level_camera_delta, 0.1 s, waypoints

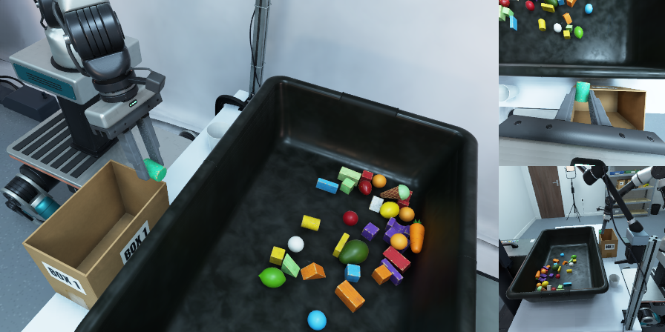R -164 552 515, 20 97 -11, -51 1 -86, 30. Camera 1376, 4 72 69, 100 -6 0

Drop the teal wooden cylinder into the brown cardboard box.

R436499465502500493491
